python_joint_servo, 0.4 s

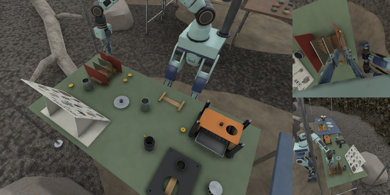R joints 59 52 6 71 -3 59 37, 387 -492 164, 2 5 -100, -100 2 -2, 22. Torso joints 357. Base. Camera 1024 240 866, -50 -33 -80, -55 84 0
arm.servo_j([1.026, 0.908, 0.107, 1.244, -0.047, 1.021, 0.654])
arm.gripper.move(0.022)
torso.move(0.357)
base.move(0.000, 0.000, 0.000)

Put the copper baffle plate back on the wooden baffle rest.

arm.servo_j([1.025, 0.903, 0.106, 1.241, -0.046, 1.031, 0.653])
